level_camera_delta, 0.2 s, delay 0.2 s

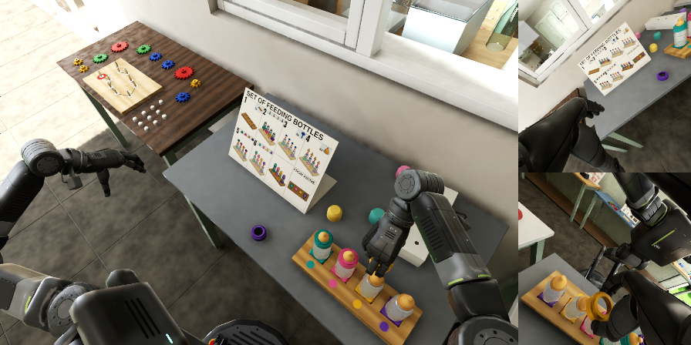R 228 751 254, 0 100 1, -64 1 -77, 45, tips 15 14 124, 24 75 125, 6 73 125, -10 43 56, -22 42 51. L -461 680 491, 1 100 0, -72 0 -69, 96, tips 15 12 123, 21 -106 124, 4 -106 125, -13 -107 122, -28 -104 102. Base. Camera 974, -8 81 58, 100 10 0

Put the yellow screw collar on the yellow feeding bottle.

R499557480499486501485t502523496i499488498m500489497r500500500l501499500 L500500501500500500500 B500500500
